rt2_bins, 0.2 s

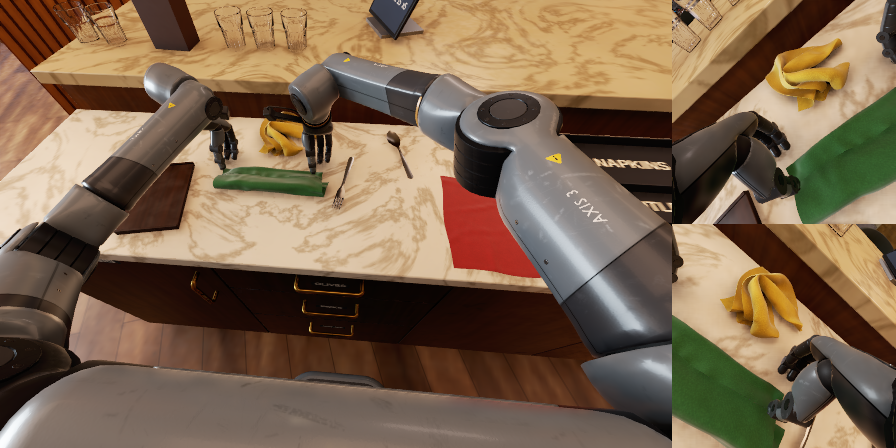R 644 106 35, -28 -1 -96, 96 1 -28, 40, tips 17 18 124, 26 75 124, 6 75 125, -15 74 121. L 637 340 37, -29 0 -96, -96 -1 29, 40, tips 17 -18 124, 26 -75 125, 6 -75 125, -15 -75 121. Base. Head 5 56. Camera 121 6 529, 56 5 -83, 8 -100 0

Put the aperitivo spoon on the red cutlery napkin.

0 130 128 129 128 128 128 148 128 128 128 128 128 128 128 128 128 128 128 128 130 128 128 128 128 128 148 128 128 128 128 128 128 128 128 128 128 128 128 128 128 128 128 128
